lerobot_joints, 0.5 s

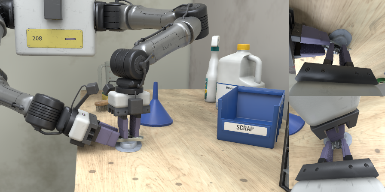R joints 55 -6 -66 48 111 -49 103, 564 219 27, -9 91 -39, 99 10 0, 26. L joints 87 43 -108 90 88 -70 -111, 559 261 38, 0 0 -100, -36 93 0, 19. Torso joints 362. Camera 1316 222 277, -98 10 -19, 10 99 2
{"right_j1.pos": 54.9, "right_j2.pos": -6.2, "right_j3.pos": -66.1, "right_j4.pos": 47.5, "right_j5.pos": 110.6, "right_j6.pos": -48.8, "right_j7.pos": 103.3, "right_grip.pos": 28, "left_j1.pos": 87.0, "left_j2.pos": 43.0, "left_j3.pos": -108.4, "left_j4.pos": 90.5, "left_j5.pos": 87.6, "left_j6.pos": -69.6, "left_j7.pos": -110.9, "left_grip.pos": 20, "t1.pos": 362.1}

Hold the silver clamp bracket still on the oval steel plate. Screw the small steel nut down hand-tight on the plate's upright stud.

{"right_j1.pos": 54.8, "right_j2.pos": -6.3, "right_j3.pos": -66.1, "right_j4.pos": 47.5, "right_j5.pos": 110.7, "right_j6.pos": -48.8, "right_j7.pos": 103.2, "right_grip.pos": 23, "left_j1.pos": 86.3, "left_j2.pos": 43.2, "left_j3.pos": -107.4, "left_j4.pos": 90.5, "left_j5.pos": 86.9, "left_j6.pos": -70.0, "left_j7.pos": -45.8, "left_grip.pos": 20, "t1.pos": 362.6}
